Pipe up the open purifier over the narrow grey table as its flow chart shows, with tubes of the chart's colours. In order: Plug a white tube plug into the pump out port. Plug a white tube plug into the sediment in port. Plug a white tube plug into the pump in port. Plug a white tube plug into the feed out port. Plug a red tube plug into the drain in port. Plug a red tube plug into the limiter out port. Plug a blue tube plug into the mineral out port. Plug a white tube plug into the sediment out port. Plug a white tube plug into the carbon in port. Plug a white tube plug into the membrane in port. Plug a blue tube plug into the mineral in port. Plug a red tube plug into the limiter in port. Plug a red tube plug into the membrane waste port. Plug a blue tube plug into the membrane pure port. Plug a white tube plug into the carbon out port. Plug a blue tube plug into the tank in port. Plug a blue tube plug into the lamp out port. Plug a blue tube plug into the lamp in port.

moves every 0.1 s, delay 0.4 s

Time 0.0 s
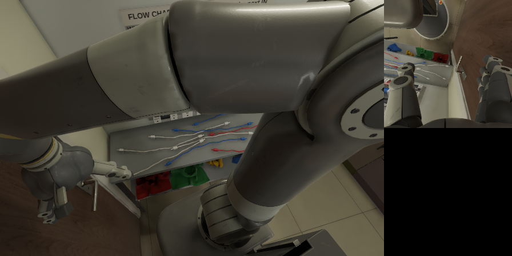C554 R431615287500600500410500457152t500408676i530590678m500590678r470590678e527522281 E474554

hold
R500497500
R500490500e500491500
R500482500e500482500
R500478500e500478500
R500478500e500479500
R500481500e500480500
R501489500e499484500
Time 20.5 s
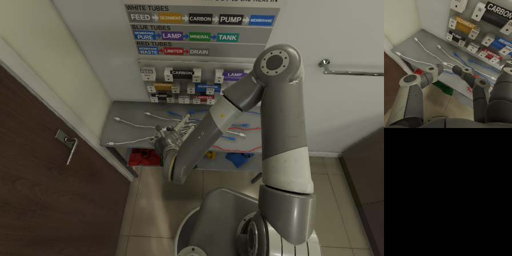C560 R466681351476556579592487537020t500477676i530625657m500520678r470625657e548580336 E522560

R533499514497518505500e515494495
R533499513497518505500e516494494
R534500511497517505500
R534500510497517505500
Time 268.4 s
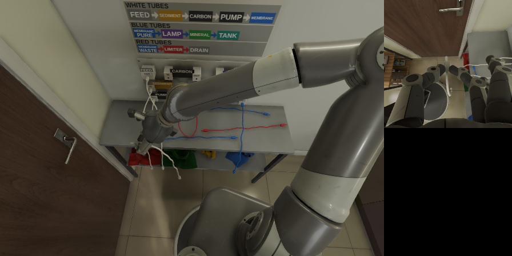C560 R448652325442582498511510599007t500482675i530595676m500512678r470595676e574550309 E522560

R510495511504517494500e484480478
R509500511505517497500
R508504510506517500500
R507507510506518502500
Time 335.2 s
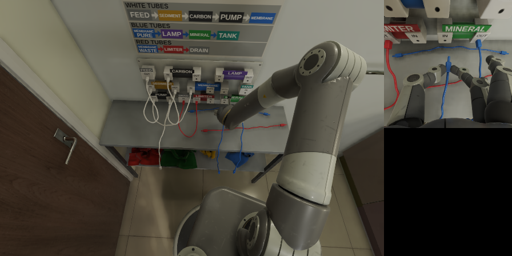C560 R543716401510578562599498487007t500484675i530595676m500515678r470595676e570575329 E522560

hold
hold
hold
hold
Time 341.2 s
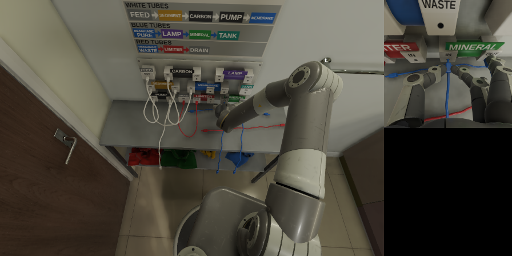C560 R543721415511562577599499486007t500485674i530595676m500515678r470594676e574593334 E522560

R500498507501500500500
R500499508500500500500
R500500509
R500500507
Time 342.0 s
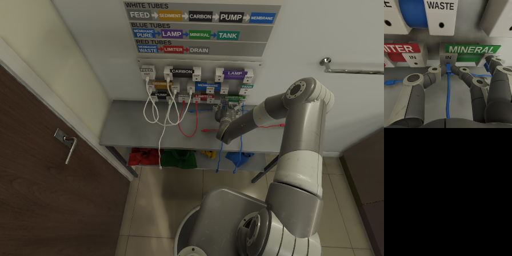C560 R543722417511541590599500488007t500485674i530595676m500515678r470594676e578606335 E522560

hold
R501499509
R500499506
R500499502
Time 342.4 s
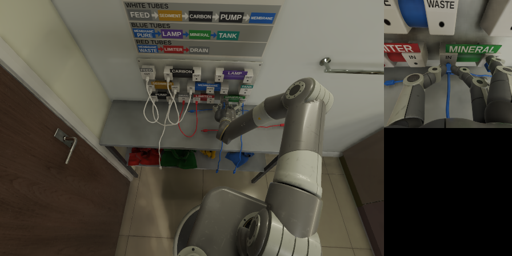C560 R543722418511541590599500488006t500485674i530595676m500515678r470594676e578607336 E522560

R500499502
hold
hold
R500499500
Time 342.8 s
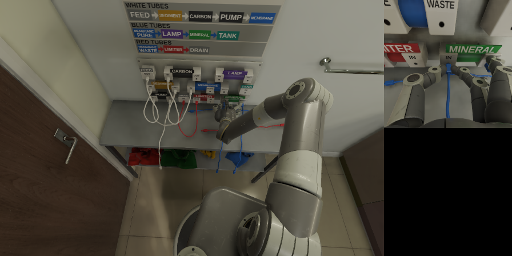C560 R543722418511541590599500488007t500485674i530595676m500515678r470594676e578607336 E522560

R501499499
hold
R500499499
hold
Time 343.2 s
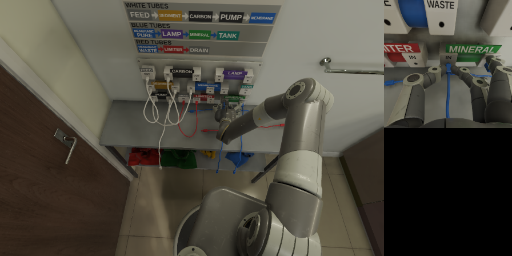C560 R543722417511541591599500488007t500485674i530595676m500515678r470594676e578607335 E522560

hold
R500500499t500516493m500473487
Rt500505498m500490496
Rt500499500m500501500
Rt500498500m500502500
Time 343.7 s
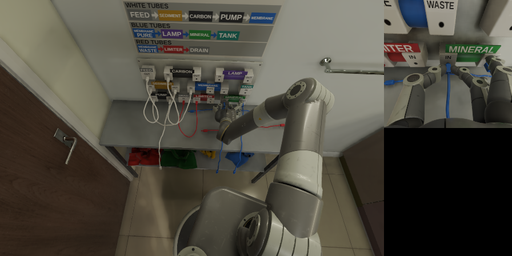C560 R543722417511541591599500488007t500485674i530595676m500515678r470594676e579606335 E522560

Rt500497500m500503500
Rt500497500
Rt500497500
Ri500508496m500502499r500509496
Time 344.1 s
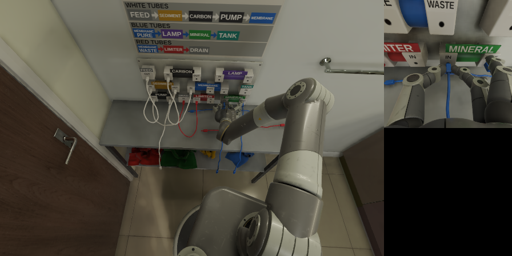C560 R543722417511541591599500489009t500484675i530595676m500516679r470594676e579607335 E522560

Rt500498501i500519490r500519489
Rt500498501i500520488m500501500r500520489
Rt500498501i500516489r500519488
Ri500511492r500513491
Ri500509492r500511491
Rt500499500i500506495r500509491
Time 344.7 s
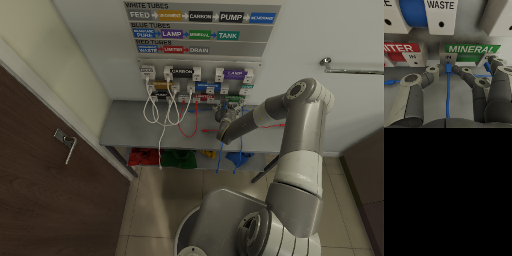C560 R543722417511541591599500489016t500480675i530599674m500520678r470598675e579607335 E522560

Ri500504497r500508492
Rr500508492
R500499499500500500500i500501499
R500501496500497500500
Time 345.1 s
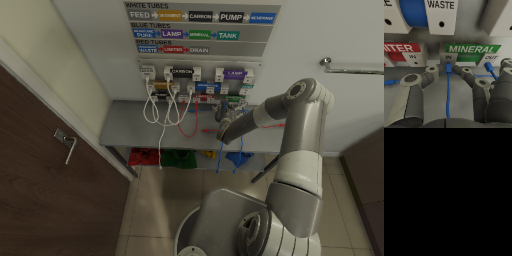C560 R543722417510541591599500489019t500478676i530620661m500521678r470621661e579607335 E522560

R500502493500494500500r500507492
R501502494
Rr500506493
R500500499r500506493
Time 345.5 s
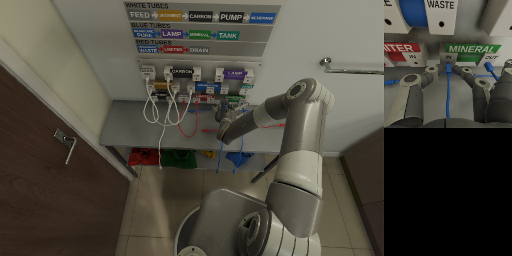C560 R543722417510541591599500489019t500478676i530625657m500521678r470624658e579607335 E522560

Rt500504500m500495500r500502498
R501499500500500500500t500505500m500494500r500499500
Rm500494500r500499501
R500500500t500505500m500494499
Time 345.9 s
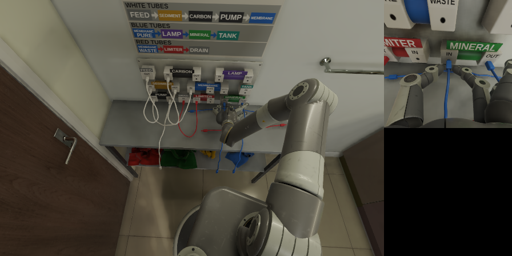C560 R543723415505541591600500494020t500478676i530625657m500521678r470626656e581606334 E522560

R499500500t500501500m500498499
Rt500509497i500497503m500485494r500501499
Rt500517492i500493506m500472486r500497502
Rt500524488i500493506m500463480r500494505
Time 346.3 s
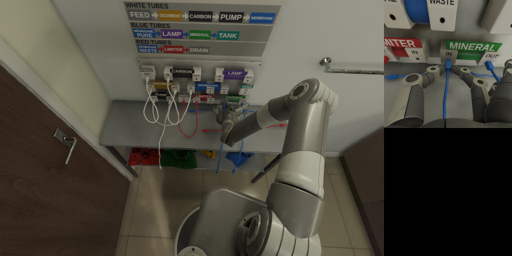C560 R543722415505541591600500494012t500481676i530625657m500516679r470622659e581606334 E522560

Ri500492506r500492506
Ri500492506r500494504
Rt500522489i500492506r500496503
Ri500492505r500499501
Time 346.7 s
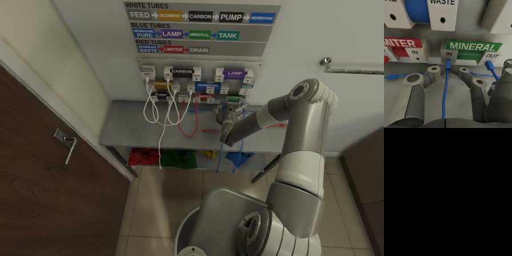C560 R543723415505541591600500494008t500483676i530622659m500514678r470620661e581606334 E522560

Ri500492505r500501499
R500499502i500492505
R500499505i500492505
R500498507i500492504r500497502
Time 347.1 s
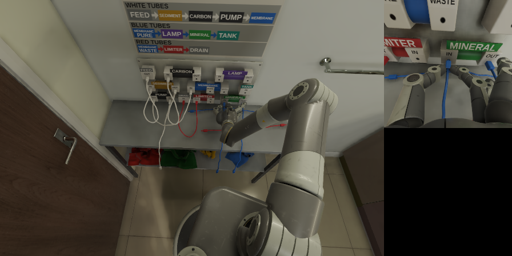C560 R543723415505541591600500494007t500484675i530614665m500514678r470608670e581606334 E522560

R500497509m500465481r500495503
R501497510
R501497511i500496502r500498501
R501497511r500498501
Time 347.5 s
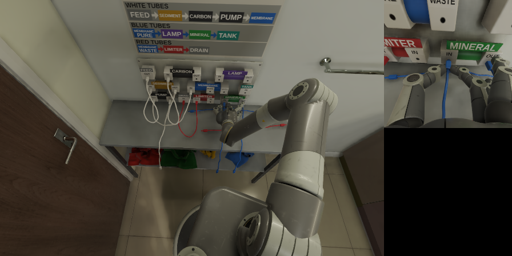C560 R543723415505541591600500494007t500484675i530603672m500514678r470608670e580606335 E522560

R500496511
hold
R500496508r500498501
R500498509
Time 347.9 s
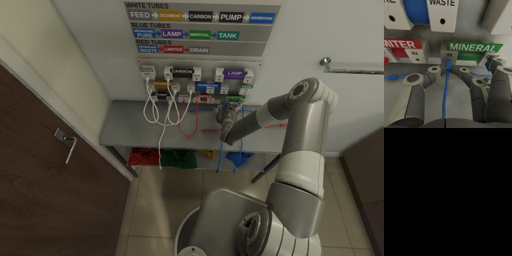C560 R543722416505542591600500494007t500484675i530597675m500514677r470603673e580606335 E522560

R500499508
R499499504
R499499501r500498501
R499499500
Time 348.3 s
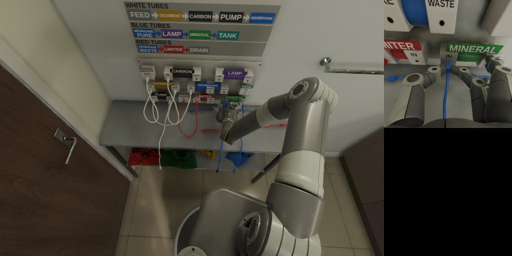C560 R543722417505542591600500494007t500484675i530594677m500514678r470602673e580605335 E522560

hold
hold
R499499498
R499499496
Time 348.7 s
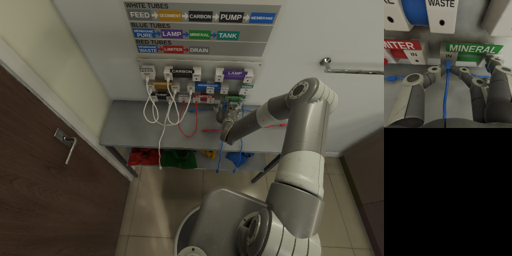C560 R543722416505541591600500494007t500484675i530594677m500514678r470601674e580606334 E522560

R499499496
hold
hold
Rt500511496m500481492
Rt500500499m500499500
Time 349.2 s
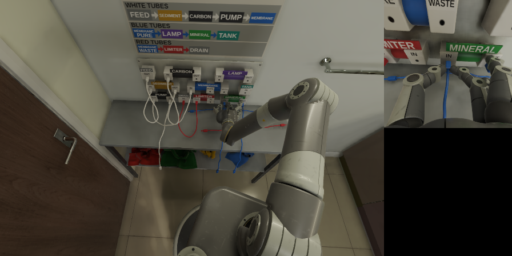C560 R543722415505541591600500494007t500484675i530594677m500514678r470599675e581606334 E522560

Rt500499500m500501500
Rt500497500m500502500
Rt500496500m500502499
Rm500502499
Rt500499500m500502499
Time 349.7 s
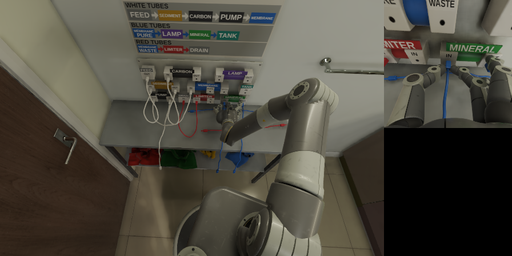C560 R543722415505541591600500494010t500483675i530594677m500516679r470599675e581606334 E522560

Ri500502499m500502500r500502499
Rt500499500i500516491r500513492
Rt500498500i500517491m500501500r500515490
Rt500498501i500517490r500515490
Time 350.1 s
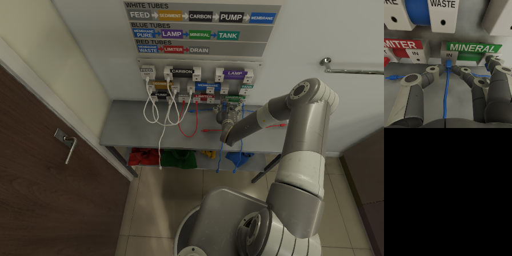C560 R543722415505541591600500494016t500480675i530594677m500519678r470599675e581606334 E522560

Ri500516489r500514489
Ri500513490r500513490
Rt500499500i500509492r500512490
R500499498r500509491
R500495493499500500500i500503497r500506494
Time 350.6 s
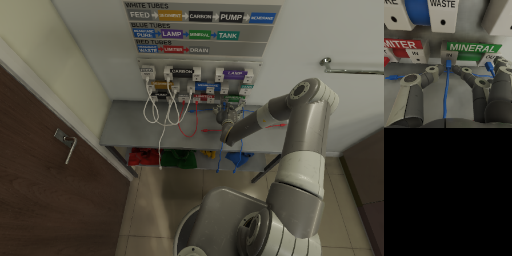C560 R543722415505541591600500494018t500479675i530609669m500520678r470611668e581606334 E522560

R500489487498500500500i500503497r500505495
R500482478496500500500i500503497r500507493
R500476472495501499500i500503497
R503473467492505499500i500503497r500504495
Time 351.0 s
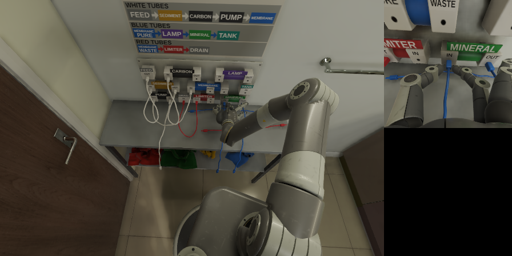C560 R543722415505541591600500495019t500477676i530621661m500520678r470625657e581606334 E522560

R507474465489509499500i500503497
R512481469489512499500
R516488475489515499500i500503497r500504495
R518492478489517500500r500506493
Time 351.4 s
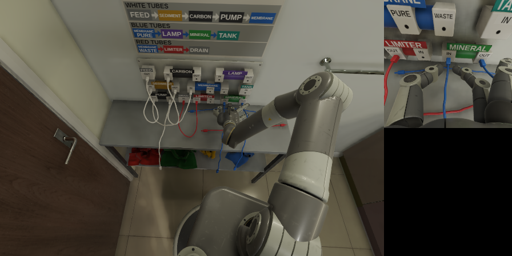C560 R543715406504545589600500495020t500477676i530619662m500520678r470627655e583596331 E522560

R518493479489517500500r500507492
R520494482489517500500i500506495r500508491
R523496487489517501500i500506495r500508490
R525498493489516502500r500504495
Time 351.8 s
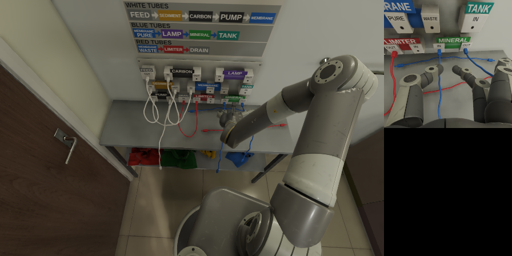C560 R548706392518559579598498479020t500477676i530616664m500520678r470622659e582579326 E522560

R527499498488516503500i500505496r500501499
R529501504488515504500i500505496r500500499
R531503508489515505500i500505496r500501499e508497494
R534505512489515506500i500504496e513504496
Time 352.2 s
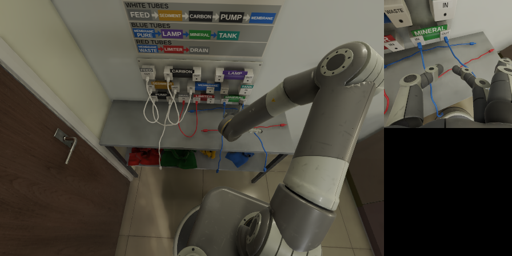C560 R556705384533570564591495458020t500477676i530617664m500520678r470624657e578569323 E522560

R536506515489514507500e516510499
R537508517490514508500i500503497r500505496e520516500
R538511516491514509500i500505496e524523500
R539514513492514509500r500503497e527528499
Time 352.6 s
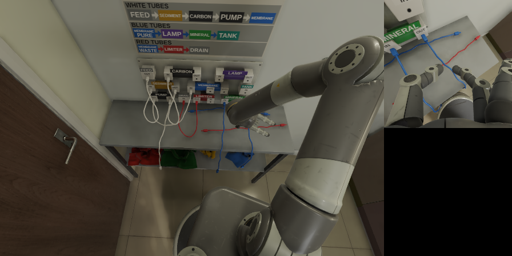C560 R570705384542582539577491437020t500477676i530622659m500520678r470621660e579565320 E522560

R540516511494515510500i500503497
R541518509495515511500
R540519507497515511500
R540521505498515511500
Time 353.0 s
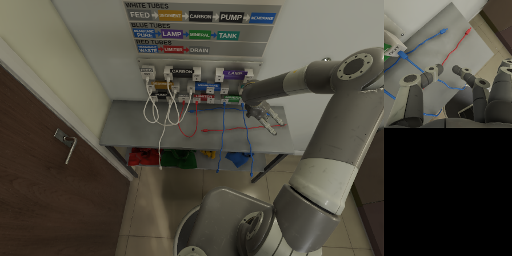C560 R587709391537591517563488423020t500477676i530622659m500520678r470624657e587572319 E522560

R541522503499515511500
R541523502501515511500
R540523501502514510500
R532520500502511508500
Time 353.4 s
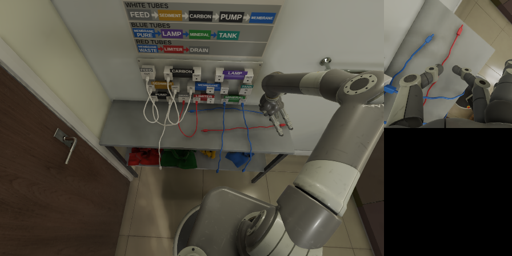C560 R604717395524597502545491411020t500477676i530625657m500520678r470625656e599587318 E522560

R523515499502509506500
R514509500502506504500
R508505500
R503502500501501500500
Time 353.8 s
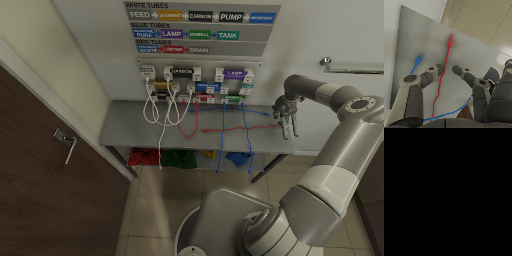C560 R622727396507600498525496403020t500477676i530625657m500520678r470625656e609604315 E522560

R501500500
hold
hold
hold
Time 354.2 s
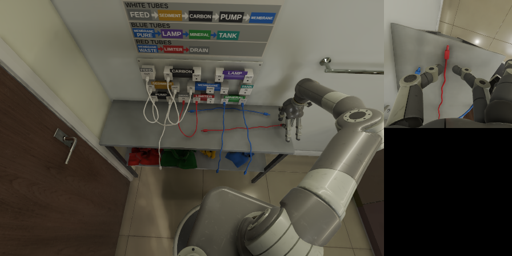C560 R629732396500600500516500401020t500477676i530625657m500520678r470625656e612612313 E522560

hold
hold
hold
hold
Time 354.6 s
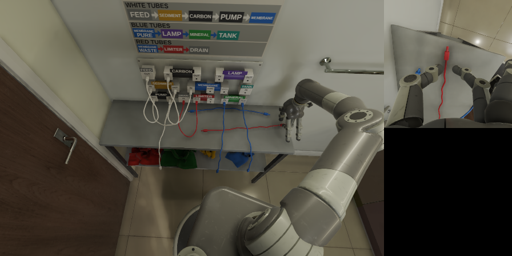C560 R629732396500600500515500401020t500477676i530625657m500520678r470625656e612612312 E522560

hold
hold
hold
hold
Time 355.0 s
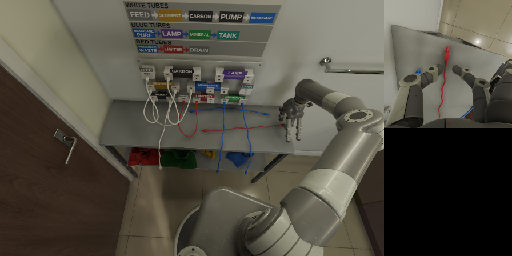C560 R629732396500600500515500401020t500477676i530625657m500520678r470625656e612612312 E522560

hold
R505510501500502500500
R510520503500505500500
R508522502500504500500
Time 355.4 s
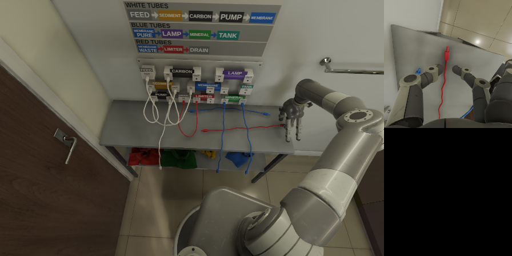C560 R629732396500600500515500401020t500477676i530625657m500520678r470625656e612612312 E522560

R504516501500502500500
R501510500
R500507501t500504500m500496500
R500504500500500499500t500504500m500495500
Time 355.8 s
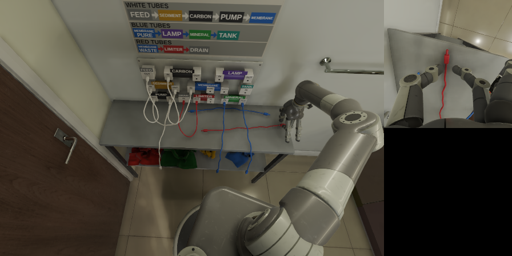C560 R631736396500600500512500401020t500477676i530625656m500520678r470625656e611617314 E522560

R500504499500500498500
Rt500504500m500495500
R500504498499500498500t500504500m500495500
R500504498499500497500t500501500m500499500
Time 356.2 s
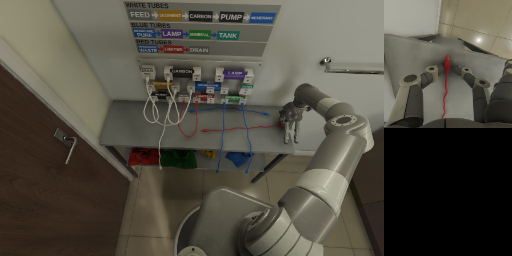C560 R633741397500600500510500400018t500478675i530625656m500520678r470625656e610622315 E522560

R500504498498500496500t500502499i500498501m500496498r500498502
R500503499496500493500t500505498i500493506m500492496r500493506
R499501500493499490500t500507497i500493506m500488495
R498501500492499487500i500492506m500489496r500492506
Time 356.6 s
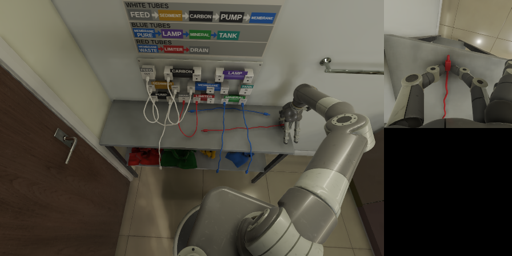C560 R632741397502600501510500400011t500481676i530625656m500515678r470625656e610620315 E522560

R497500500493499485500t500506498i500492506r500492506
R497500499494498483500i500492506r500492506
R498501499496498482500i500492505r500492505
R497501499498497482500i500492505r500492505
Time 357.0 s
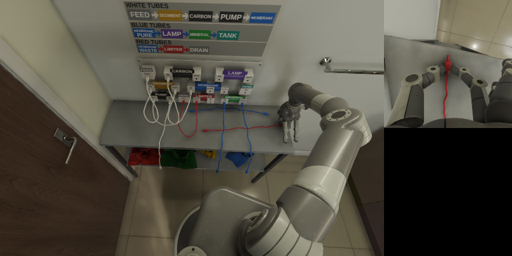C560 R632741397512599496510495401009t500481675i530620661m500514677r470620661e606619319 E522560

R497502499498497482500i500492505r500492505
R498502500498497483500i500492505r500492505
R498502500498497483500i500492504r500492505
R498502499498497482500i500492504r500493504
